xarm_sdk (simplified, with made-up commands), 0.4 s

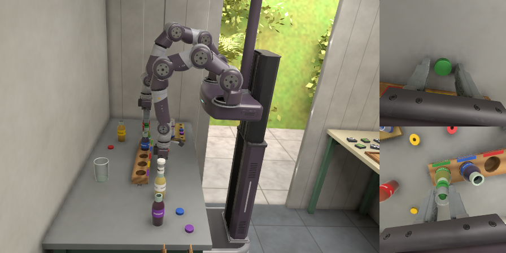R 430 -63 174, 0 0 -100, 1 100 0, 25. L 332 168 14, -1 0 -100, 0 100 0, 49. Base. Camera 334 1348 744, -9 -92 -39, -99 7 8
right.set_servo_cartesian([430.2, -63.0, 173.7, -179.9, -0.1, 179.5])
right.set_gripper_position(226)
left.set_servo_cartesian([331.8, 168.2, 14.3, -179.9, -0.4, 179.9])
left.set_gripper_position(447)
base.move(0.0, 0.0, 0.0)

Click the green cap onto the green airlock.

right.set_servo_cartesian([430.4, -63.2, 174.8, -179.4, -0.4, 179.5])
right.set_gripper_position(397)
left.set_servo_cartesian([331.7, 167.9, 14.0, -179.9, -0.4, 179.9])
left.set_gripper_position(200)
base.move(0.0, -0.1, 0.0)
